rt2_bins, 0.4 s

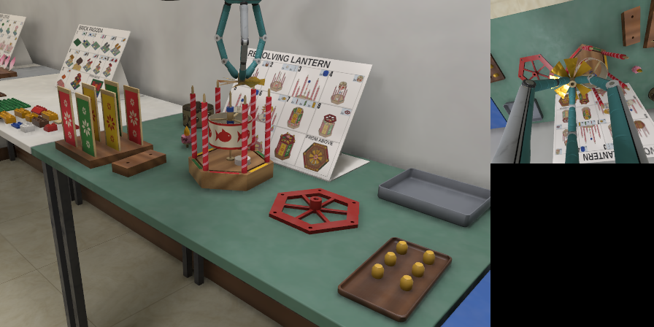R 456 -547 266, -1 0 -100, 89 46 -1, 12, tips 0 -12 199, 11 6 199, -11 6 199. Base. Camera -477 -921 448, 87 34 -36, 37 -93 1

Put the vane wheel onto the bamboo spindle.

0 157 154 116 128 128 128 255 128 128 128 128 128 128 128 128 128 128 128 128
